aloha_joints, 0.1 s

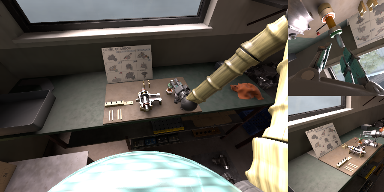R joints 123 28 11 129 -12 75 17, 738 -256 162, 97 3 -26, 15 73 67, 38. Torso joints 710. Base. Head -2 49. Camera 128 -3 735, 66 -2 -75, -3 -100 0
[2.149, 0.491, 0.195, 2.255, -0.202, 1.314, 0.298, 0.34, 0.710, 0.000, 0.000, 0.000, -0.031, 0.851]

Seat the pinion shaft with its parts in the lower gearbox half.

[2.120, 0.387, 0.125, 2.243, -0.256, 1.431, 0.155, 0.31, 0.710, 0.000, 0.000, 0.000, -0.030, 0.851]
